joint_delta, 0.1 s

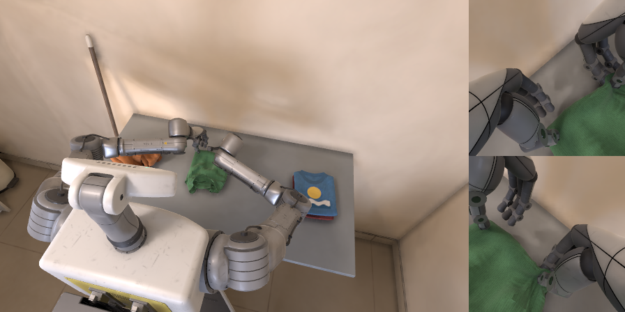R joints 46 28 -59 93 27 -68 61, 681 -36 35, -7 9 -99, 98 19 -5, 0, tips 18 47 133, 22 63 136, 7 61 136, -11 54 131. L joints 54 38 -71 94 36 -58 64, 700 87 47, -7 -7 -100, -97 23 5, 28, tips 15 -29 134, 25 -73 136, 7 -73 135, -11 -74 131. Torso joints 821. Base. Camera -122 -253 1104, 60 13 -79, 22 -97 1

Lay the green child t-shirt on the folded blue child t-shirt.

R500500500499500500500500t504530484i500476490m499489494r500500500 L498498499496498503499501t500501500i500500500m500499500r500499500 B500500500
